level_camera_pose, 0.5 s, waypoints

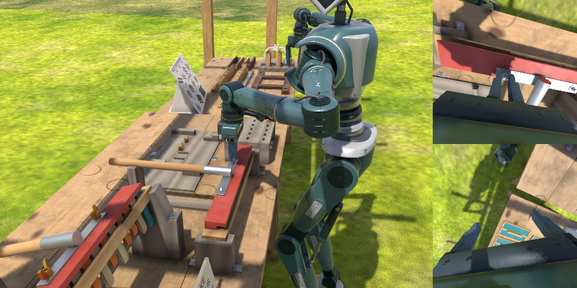R 376 437 1809, 1 100 0, -92 1 -39, 110. L 36 556 1088, -1 100 0, -23 0 -97, 14. Base. Camera 703, -1 43 90, 100 3 0
R594609702501600500408501461110 L509639522499600500477500403014 B500500500

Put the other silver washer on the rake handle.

L509640522499600500477500403004
